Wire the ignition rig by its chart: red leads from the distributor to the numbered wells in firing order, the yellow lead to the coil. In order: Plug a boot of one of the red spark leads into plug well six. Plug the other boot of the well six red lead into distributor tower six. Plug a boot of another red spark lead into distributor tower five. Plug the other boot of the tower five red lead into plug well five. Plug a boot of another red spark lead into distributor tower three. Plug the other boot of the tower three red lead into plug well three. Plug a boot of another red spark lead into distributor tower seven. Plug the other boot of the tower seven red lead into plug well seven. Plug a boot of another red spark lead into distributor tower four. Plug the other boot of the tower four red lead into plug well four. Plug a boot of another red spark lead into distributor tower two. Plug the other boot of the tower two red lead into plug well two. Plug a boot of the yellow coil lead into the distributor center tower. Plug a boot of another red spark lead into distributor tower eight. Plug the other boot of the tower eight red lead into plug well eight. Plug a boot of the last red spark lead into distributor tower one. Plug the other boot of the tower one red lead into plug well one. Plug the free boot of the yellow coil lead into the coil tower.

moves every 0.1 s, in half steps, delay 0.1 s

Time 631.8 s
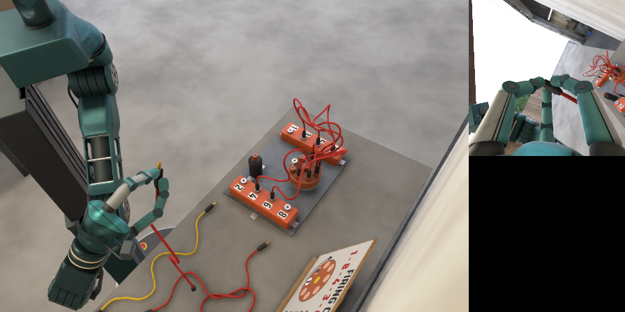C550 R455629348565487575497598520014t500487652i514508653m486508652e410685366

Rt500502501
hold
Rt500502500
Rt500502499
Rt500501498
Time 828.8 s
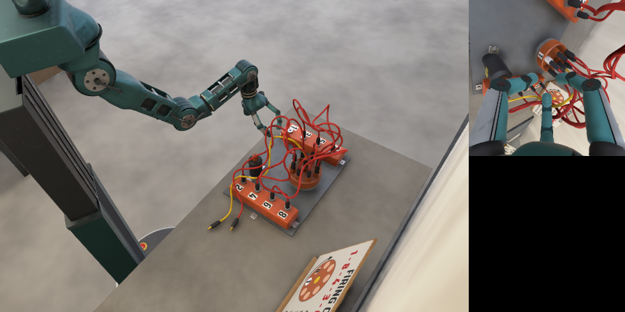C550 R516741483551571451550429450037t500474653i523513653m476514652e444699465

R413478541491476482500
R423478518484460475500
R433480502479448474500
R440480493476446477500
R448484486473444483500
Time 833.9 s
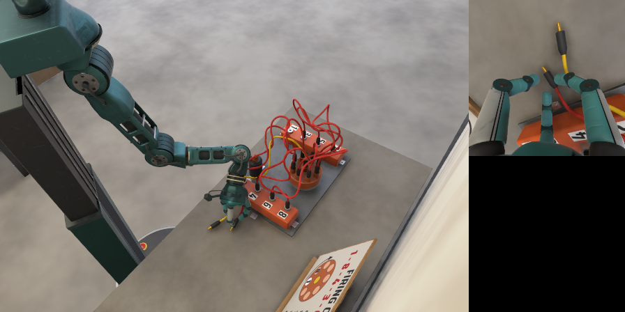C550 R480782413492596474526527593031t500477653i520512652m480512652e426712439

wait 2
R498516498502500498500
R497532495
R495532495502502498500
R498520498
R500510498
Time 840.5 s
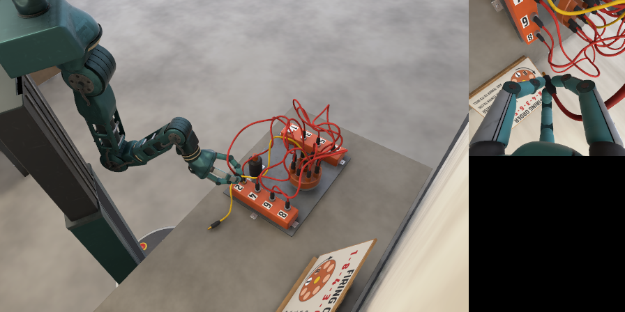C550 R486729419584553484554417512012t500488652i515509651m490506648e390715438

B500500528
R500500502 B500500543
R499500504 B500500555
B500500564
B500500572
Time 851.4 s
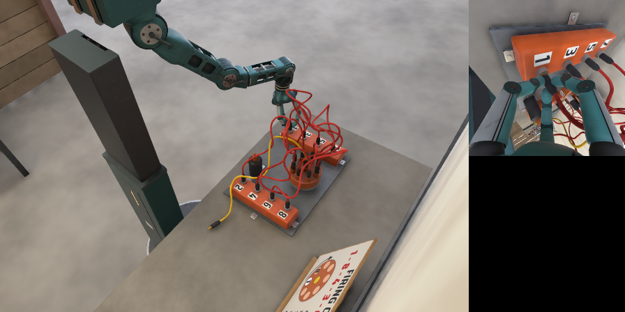C550 R539770514517577438534437431012t500487654i515509651m489506648e479696509

Rt500500499i495497498m504498498
Rt500499500i501500500m499500500
Rt500499501
Rt500498501i501501500m499501500
Rt500496501i501501500m498501500
R501504496t500494501i502501499m497502500
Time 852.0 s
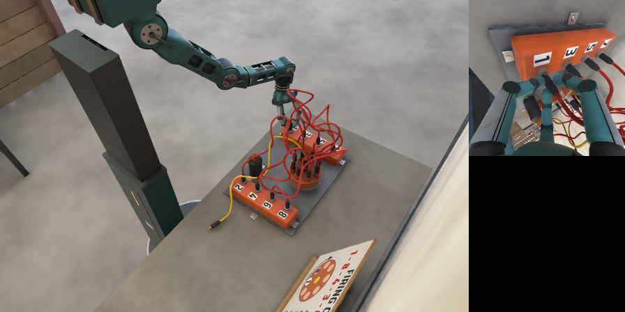C550 R539770514517577438534436431016t500487653i518510652m488507649e479696509

Rt500494501i502501499
R500502498t500495501i501500500m499500500
Rt500496500i499499500m502499500
R500500500500502498500i497498500m503498500
R502492502501508494500i496498500m503498500
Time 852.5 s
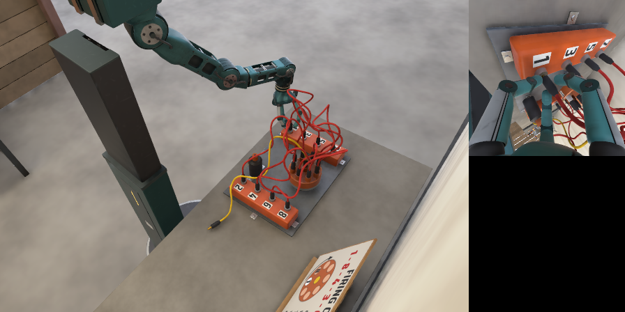C550 R539771514517576438534436431022t500482653i519511652m485508649e479696509

R502484502504512491500t500498500i498499500m501499500
R503478505504514489500m500500501
R503480505504514489500
R502486502501510492500
hold
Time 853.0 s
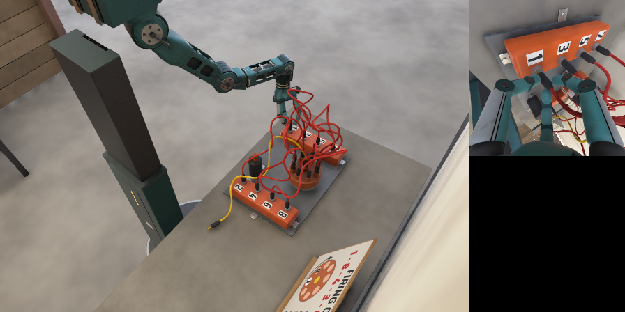C550 R540767515517577438522436426021t500478653i517510652m487508650e476699508

Ri501500501m497501501
Rm496502502
Ri491495500m511494498
Ri481489489m518489488
Ri481489489m518489488
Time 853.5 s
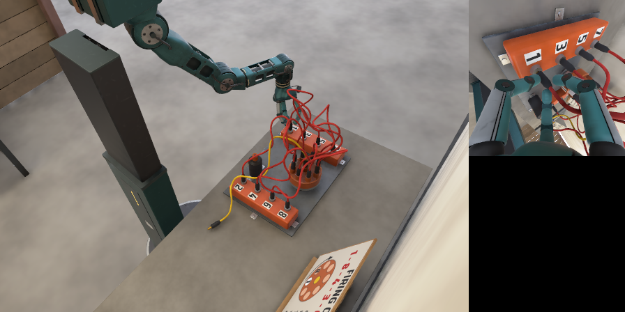C550 R540766515517576438519436426021t500478653i516509653m486508651e475699508

Ri482489488m518490487
Ri482489488m518490487
hold
hold
hold
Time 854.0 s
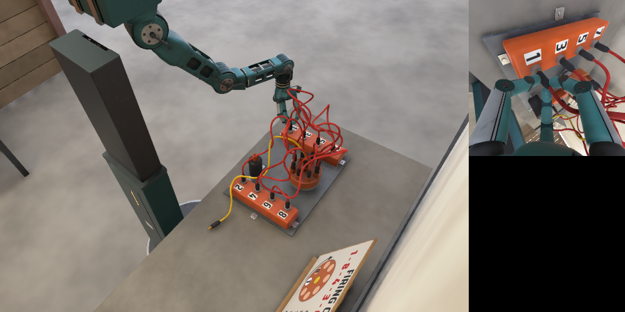C550 R540766514517576438519436426014t500479653i512507651m491505649e475699508

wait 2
R500504498
R499510494
R500516492
R500524492
R499530494
R499534496
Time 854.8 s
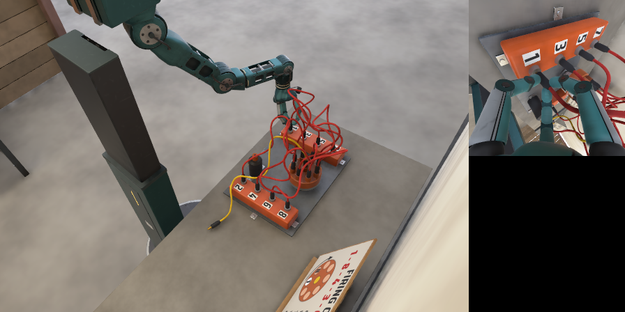C550 R540767514518576438519435426014t500479653i512507650m491505648e476699507

R499532496
R499528496
R496518499
R496508501
R498504502
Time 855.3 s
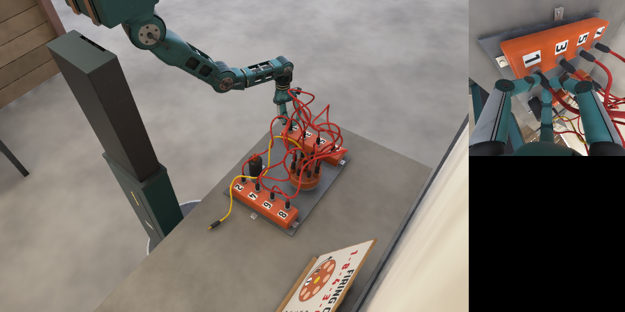C550 R540768514518576438518435426014t500479653i512507650m491505647e476698508

R498502502
R498500502
R498502502
hold
hold
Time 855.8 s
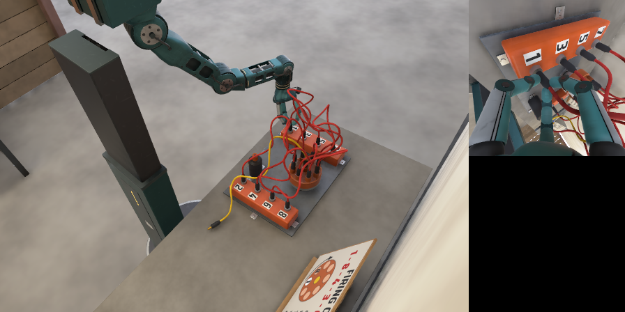C550 R540767514517576438519436426014t500478653i512507650m491505648e475699507

hold
R500502500
R500504498
R501510496
R499516496
R497522493
R493528493
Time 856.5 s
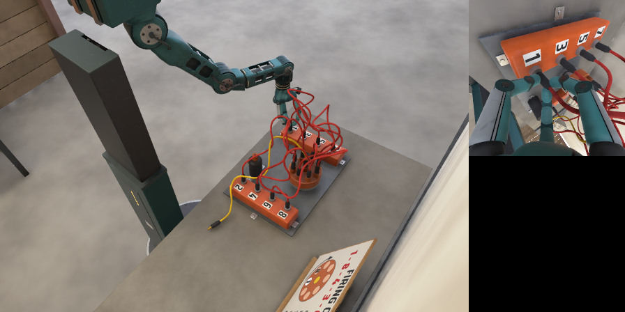C550 R540767513518576438519435426014t500478653i512507650m491505648e476699507

R496526491
R498522491
R500522490
R504522491
R507522493
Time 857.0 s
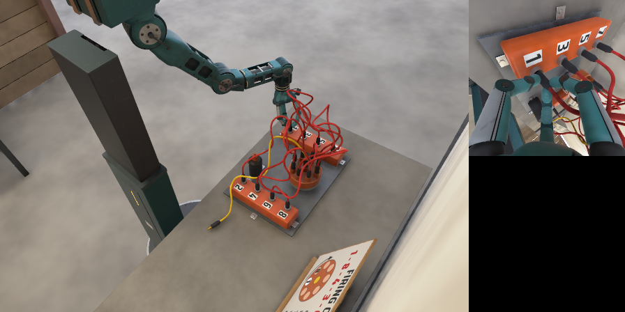C550 R540769513518576438518435426014t500478653i512507650m492505647e475699507

R509522496
R508522500
R506522501
R502522502
R498520502
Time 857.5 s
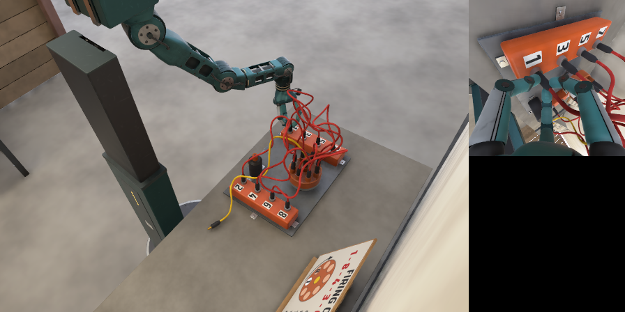C550 R540769513518576438519435426014t500478653i512507650m491505648e477698508

R498510502
R498500500
R500496500
R500494502
hold
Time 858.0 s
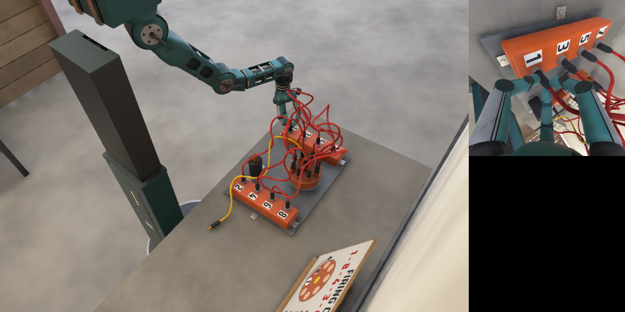C550 R540768513517576438519436426014t500478653i512507650m491505648e475699507

hold
hold
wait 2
R500494502
hold
hold
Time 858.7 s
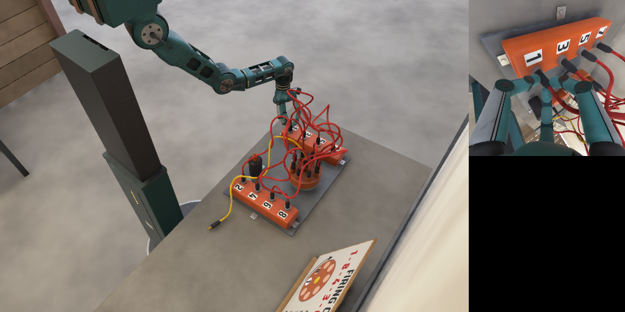C550 R540768514517577438520436426014t500478653i512507651m492505648e475699507

Rt500501499i502501500m496502502
Rt500499499i510506502m485509505
Ri512507502m483510505
Ri509505502m487507503
Ri502501500m498501500
hold
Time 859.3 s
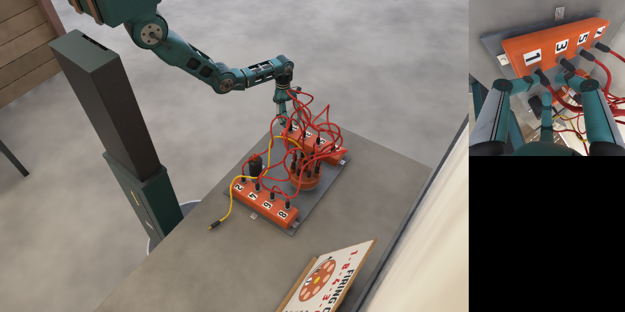C550 R540767514517577438519436426034t500477652i522513653m477513653e475699507

Ri498499499m503498499
Ri498499500
hold
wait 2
R500502500
R500504500
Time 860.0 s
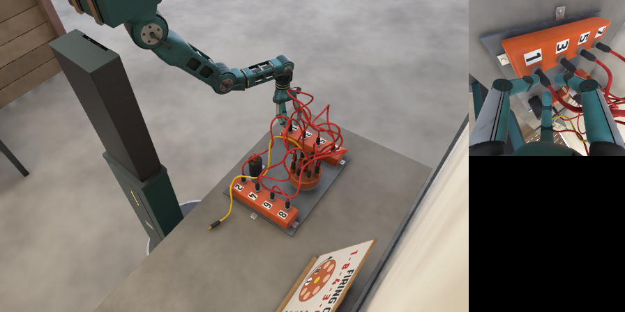C550 R540767514517576438519436426030t500477652i520512653m479512652e475699507

hold
hold
hold
R495480515t500497500i503502500m498501500
R490458533
R486436552
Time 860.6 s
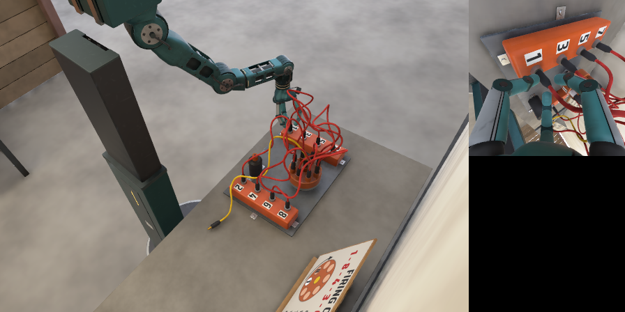C550 R539766515517576438519436426031t500476652i520512653m479512652e475699508

R481430559500498500500
R471442545502484500500
R463468515504466499500
R453498477504452499500
R451516448506444499500
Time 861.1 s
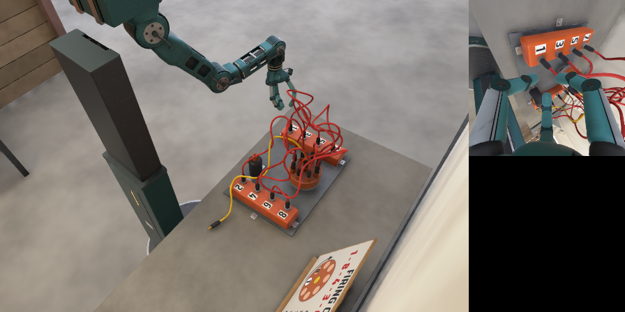C550 R533752526525578442528437428036t500474652i523513653m477513652e469702510

R446522431506440499500
R445520427506440499500
R441516426506442499500
R439512425504442499500
R434510427504442499500
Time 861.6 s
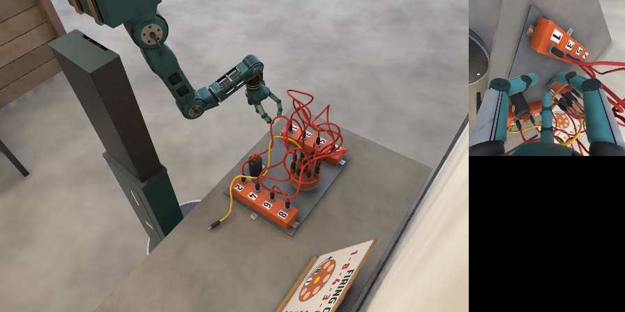C550 R520756510550580468561441447036t500474652i523513653m477513652e444715491

R430508428504444499500
R428506429502444498500
R425506431498444498500
R421506432492446499500
R421508432486448501500
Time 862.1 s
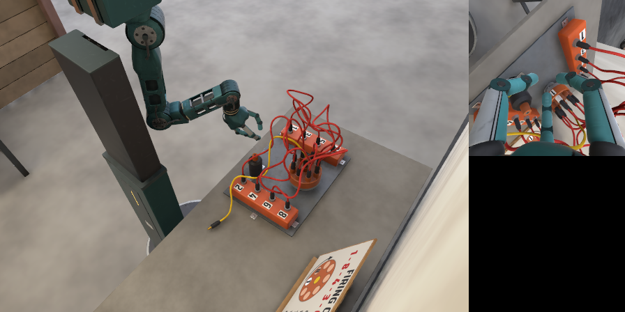C550 R502758492560580501579441483036t500474652i523513653m477513652e417715483

R426514429478452506500
R431518422471458513500
R440520418465464522500
R447522413462470528500
R456522408463476534500
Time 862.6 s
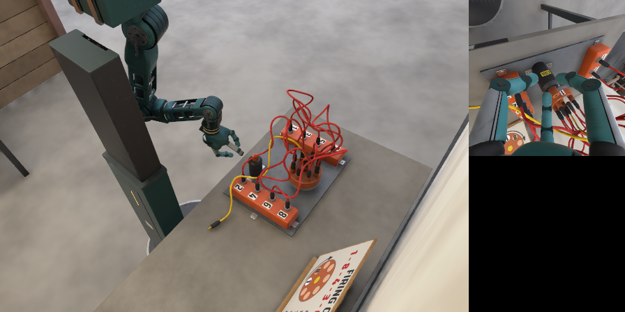C550 R482762473550586509582449527036t500474652i523513653m477513652e405712492

R465520404462480538500
R473518403464482542500
R480514403465484544500
R488510402468488549500
R496506404472490552500
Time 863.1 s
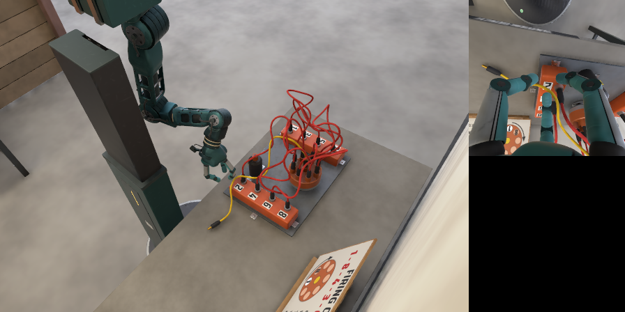C550 R471767448519597488584490553036t500474652i523513653m477513652e415715491

R503500407478490555500
R508494412481490557500
R510496423486492552500
R508504436490494545500
R502524458493496527500
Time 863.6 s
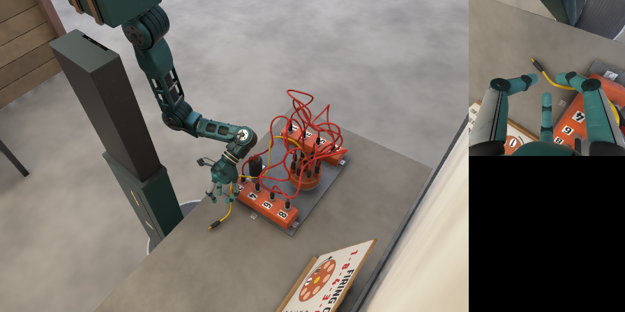C550 R469767425474592471572538558036t500474652i523513653m477513652e438716480

R497538475
R494534489498500500500
R497520495
hold
hold
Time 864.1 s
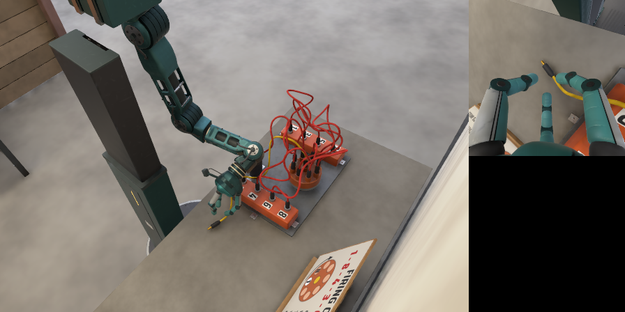C550 R468774418464588468566548558036t500474652i523513653m477513652e445714476

hold
hold
hold
R489520492498500502500t500502500i498499500m502499500
R479538482t500504499i494496498m506497498
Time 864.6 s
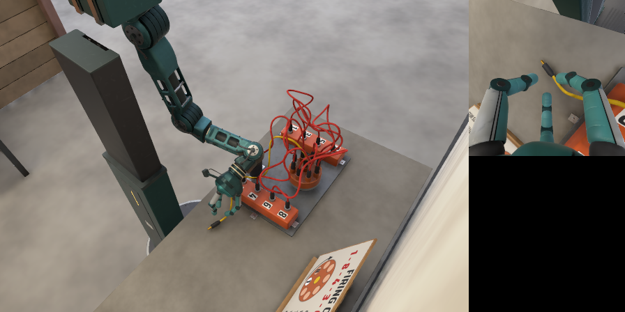C550 R468774418464588468566548558036t500474652i523513653m477513652e445714476

R479540480498500502500t500502500i498499500m502499500
R485532485498500502500t500505498i493496497m506496497
R490520490t500499501i501501501m499501501
R493512495
hold
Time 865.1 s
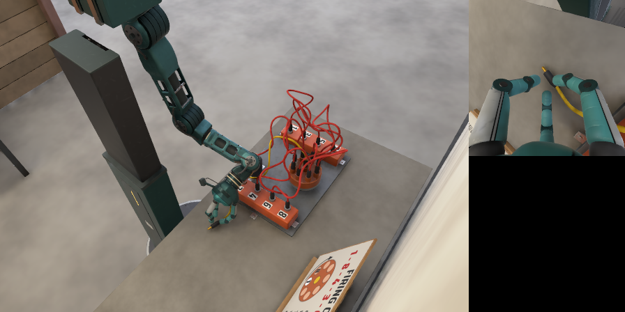C550 R464783414462586467565550557025t500479651i517510651m482510651e446714474

hold
hold
R493514497502500500500
R487528493502500498500
R487528495502500498500
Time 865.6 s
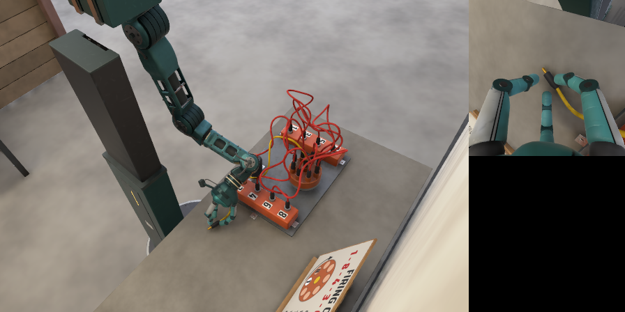C550 R463784414462587467565550557031t500476653i520512653m480512652e446714474

R493518497
R498508500
R500504500
hold
hold
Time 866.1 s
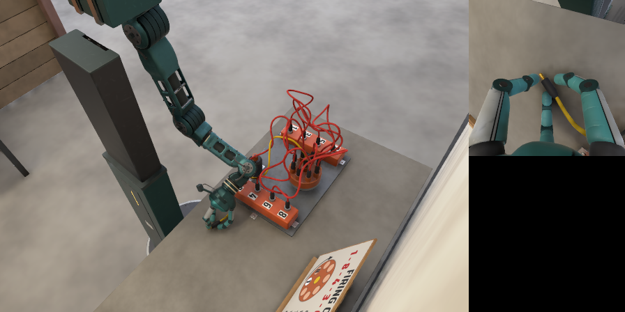C550 R461789413463587468566549557031t500476653i520512653m480512652e447714473

Rt500510500m509495500
Rt500512500m519489490
Ri490494500m519489489
Ri486492496m518490488
R500500500m517490486
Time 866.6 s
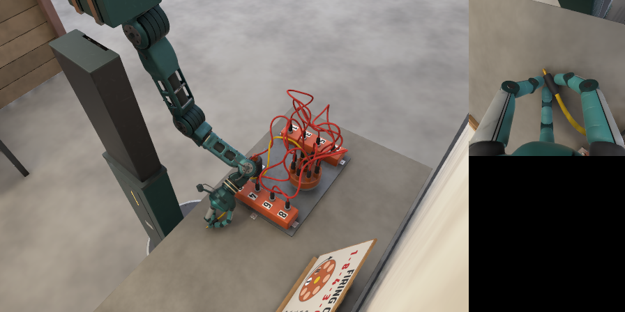C550 R461789413463587468566549557013t500487653i520512653m493504647e447714473

Rt500502499m516491486
Rt500503498m516491485
Rt500503498m516491485
Rt500503498
Rt500501500m515491485
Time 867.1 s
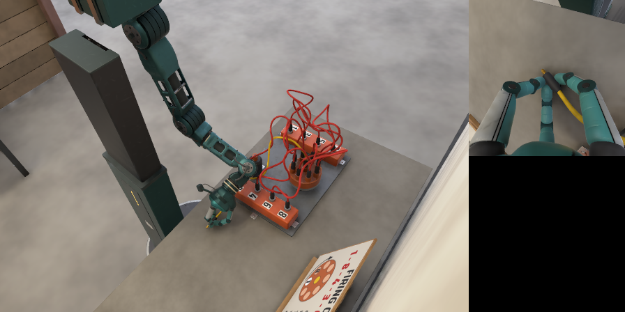C550 R461788413463587468566549557009t500488652i520512654m498501643e447714473

Ri489493495m509495491
Rt500498501
Ri495497498
Ri494496498
Ri495497498m501500499
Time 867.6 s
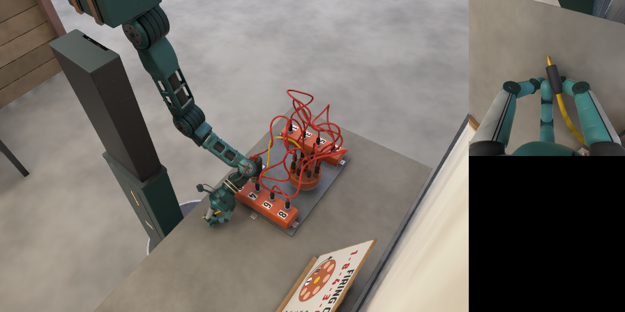C550 R461789413463587468566549557006t500488652i507504649m511493630e447714473

R500498500i497497499m501500499
R500492500i498498499m501500499
R500488500t500501499i498498499m501500499
R500482500
R500478502
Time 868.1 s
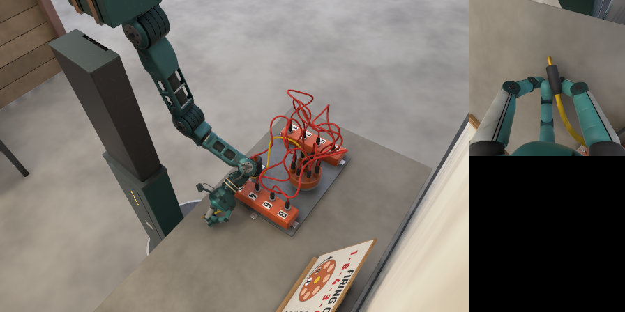C550 R461787413463587468566549557005t500488652i506504649m511493630e446714473

R498478502
R500484500
R500490500
R500496500
hold
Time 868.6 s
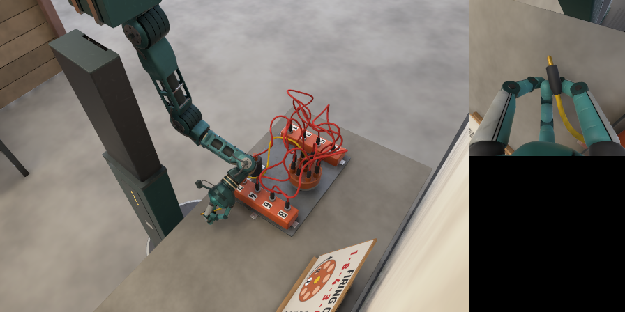C550 R461783413463587468566549557005t500488651i506504649m511493630e444714475

hold
R499508494500496500500
R496514487500492500500
R495518483500488500500
R495518483500488500500
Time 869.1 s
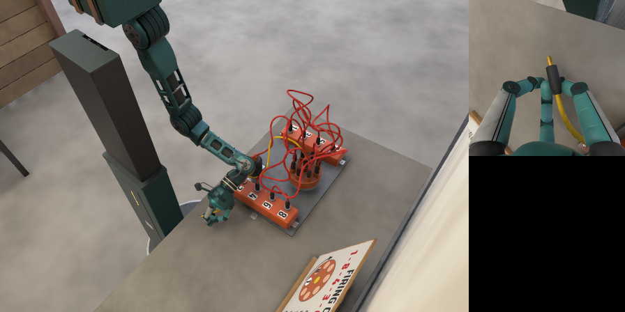C550 R461785411464587467563549560005t500488651i506504649m511493630e444714475

R494516487500490500500
R496510489500492500500
R499506496
hold
hold
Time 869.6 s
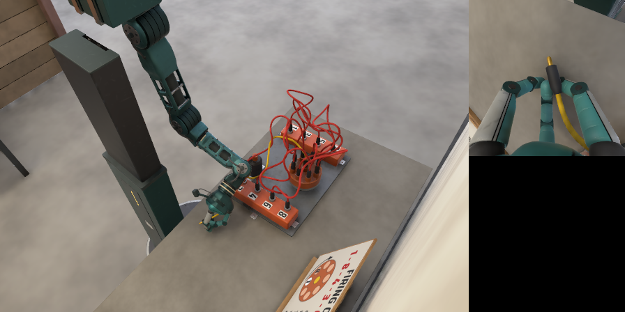C550 R460788408466587464559549564005t500488651i506504649m511493630e443714474

R500500500
Rt500502499i498499499
Rt500501500i499500500
Rt500499500i501500500m499500500
Rt500497500i501501500
Rt500497500i501501500m498501501
Rt500497500i502501500m497501501
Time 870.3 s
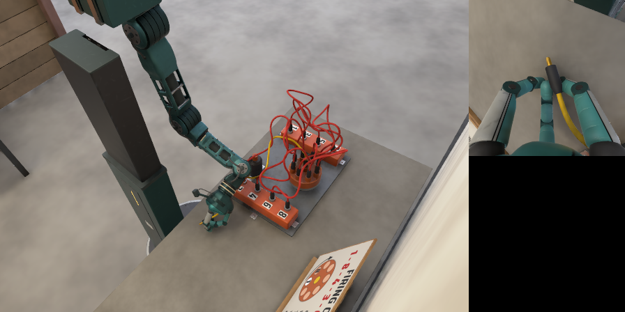C550 R460788408466587464559549564006t500488651i508504650m511494630e443714474

Rt500492501i506504501m487507510
Rt500489501i514508502m471517518
Rt500487500i517510502m466519518
Rm475514512
Rt500495500
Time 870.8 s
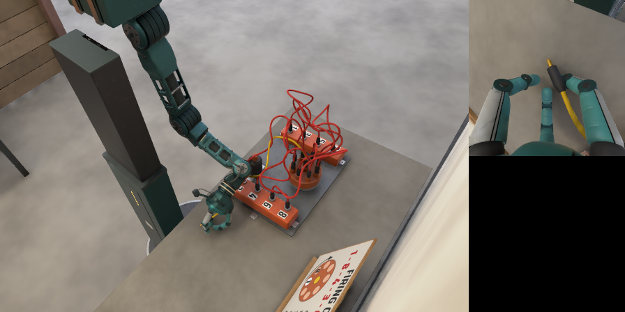C550 R460788408466587464559549564025t500476652i520511652m487508647e443714474

Rt500498501m497502502
hold
hold
hold
hold
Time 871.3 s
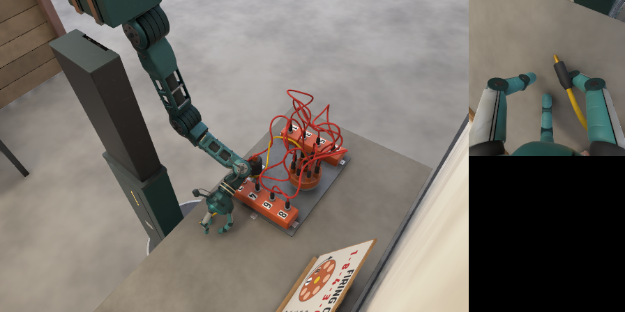C550 R460788408466587464559549564043t500471652i527516652m475514652e443714474

R495500507500506500500
R491500515500514500500
R488498520500520500500
R486498522500520500500
R486500522500518500500
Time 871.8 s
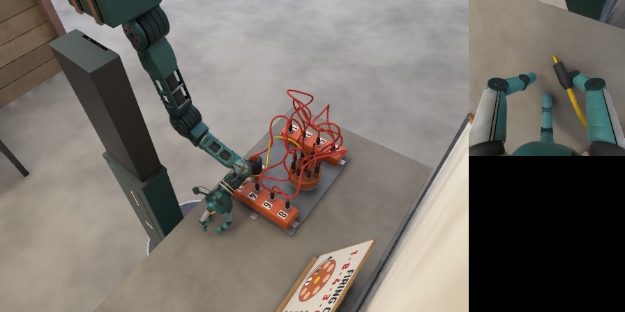C550 R458788411464587467564549559043t500471653i527516652m475514652e444714474

R488500518500516500500
R491500515500514500500
R494500511500510500500
hold
hold
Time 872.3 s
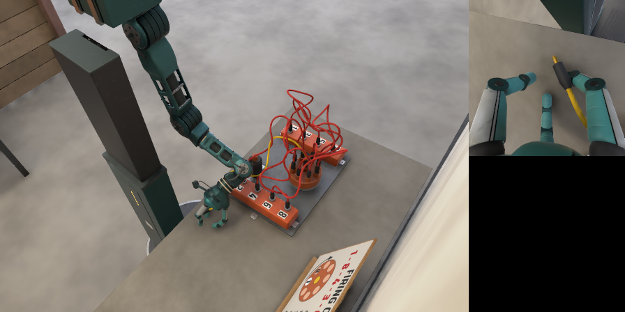C550 R455788415460587472572549549043t500471653i527516652m475514652e444714474

hold
hold
R506498491500494500500
R515496483500488500500
R523494476500480500500
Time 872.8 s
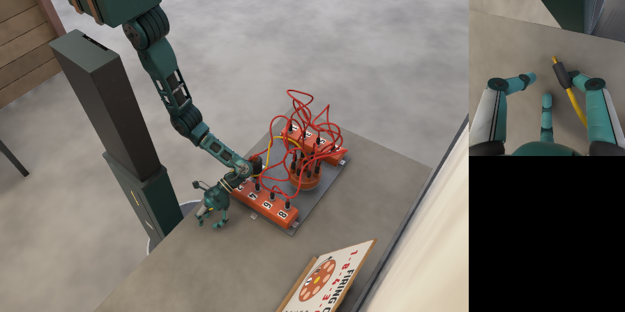C550 R456787414460587471571549551043t500471653i527516652m475514652e444714474

R528492473500476500500
R528492469500474500500
R529492467500474500500
R528494469500474500500
R526494472498476498500
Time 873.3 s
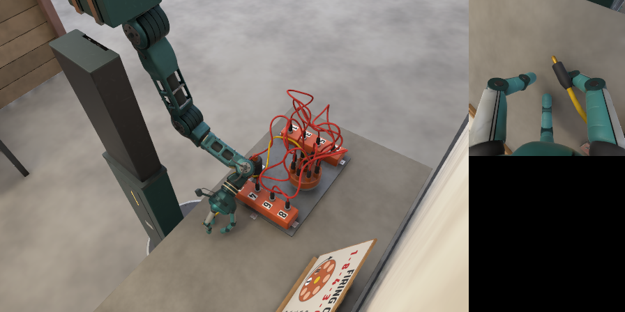C550 R463786406467587464558549565043t500471653i527516652m475514652e445714473

R521494477498480498500
R515496485500486500500
R510498490500492500500
hold
hold
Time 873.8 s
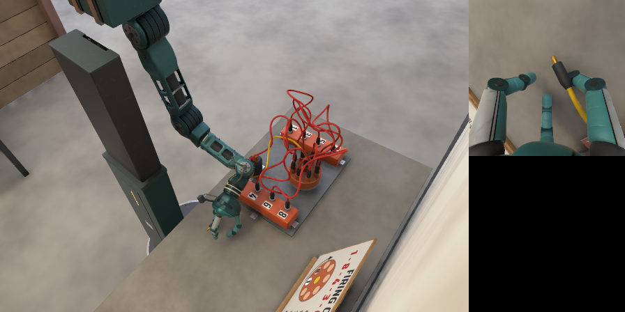C550 R468785402473587460549549573043t500471653i527516652m475514652e445714473

hold
Ri516509501
Ri521512503
Ri521512502
Ri521512499
hold
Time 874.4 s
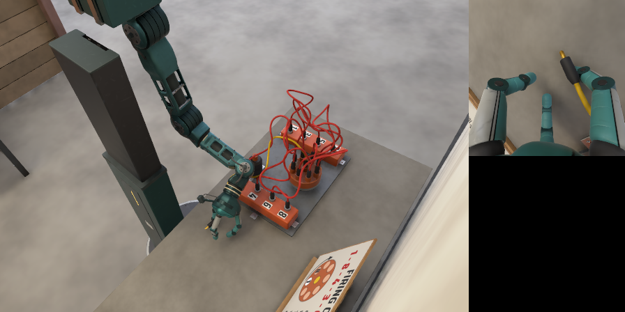C550 R468785402473587459549549572057t500471653i545526655m475514652e445714473

hold
hold
Ri502501499
hold
hold
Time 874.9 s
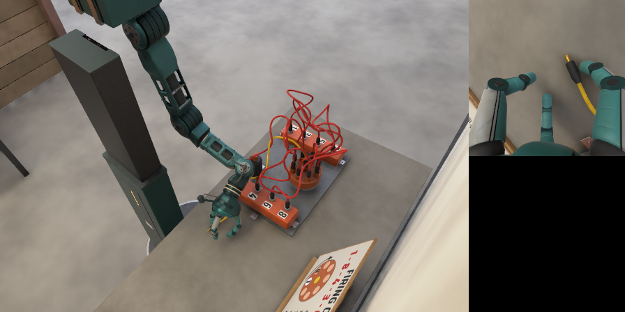C550 R468785402473587459549549572068t500471653i559534653m475514652e445714473

hold
hold
hold
hold
hold
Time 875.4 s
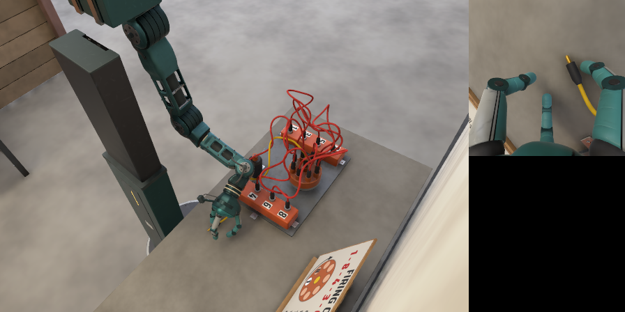C550 R468785402473587460549549572069t500471653i560535652m475514652e445714473

R495500507500508500500
R491500515500516500500
R488500518500520498500
R488500520502524498500
R486500522502526500500
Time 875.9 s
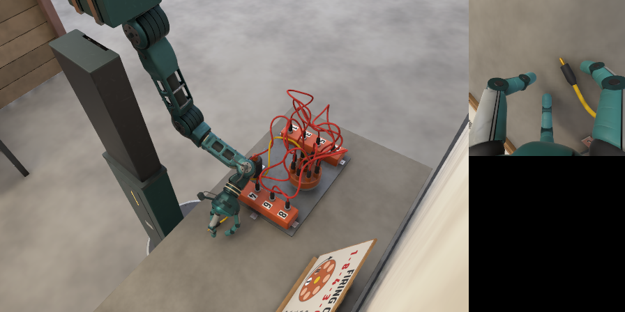C550 R466785404470587462555548568069t500471653i560535652m475514652e445714473

R486500522502526500500
R486498522500524500500
R488500520500522498500
R491500517502518498500
R492500511502516500500
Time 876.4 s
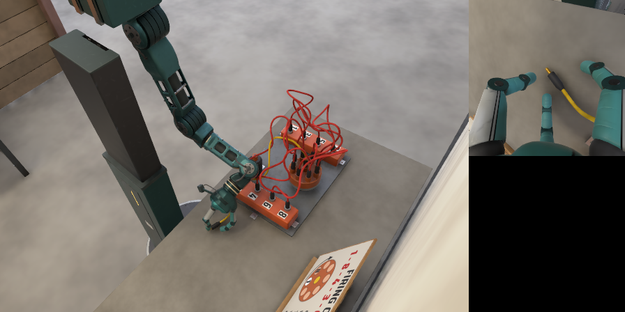C550 R463785410463588470569547554069t500471653i560535652m475514652e448713471

R495500505
hold
hold
Rt500506500i483490501m504497501
Ri478488501
